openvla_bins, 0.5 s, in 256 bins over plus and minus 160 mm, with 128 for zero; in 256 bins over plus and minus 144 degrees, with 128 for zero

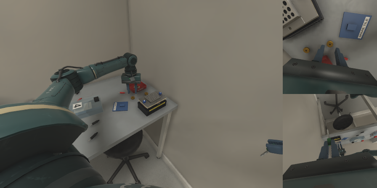R 341 134 270, -42 23 88, -81 34 -48, 10. L -58 -16 684, 1 80 60, -100 -2 4, 35. Base. Head 36 37. Camera 459, 0 -80 -60

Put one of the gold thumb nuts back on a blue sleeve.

128 128 128 128 128 128 1 128 136 134 128 128 128 80 128 128 128 128 128
